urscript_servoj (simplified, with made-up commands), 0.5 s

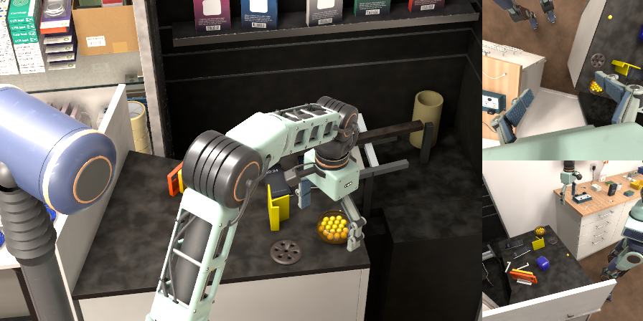R joints -14 21 4 96 -2 63 18, 496 143 267, 0 0 -100, 0 100 0, 137. Torso joints 440. Camera -272 -669 1463, 42 61 -67, 80 -59 -3
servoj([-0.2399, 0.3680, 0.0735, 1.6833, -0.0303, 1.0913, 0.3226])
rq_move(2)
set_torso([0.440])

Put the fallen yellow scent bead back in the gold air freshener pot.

servoj([-0.3467, 0.3973, 0.1232, 1.7675, -0.0664, 0.9827, 0.3732])
rq_move(143)
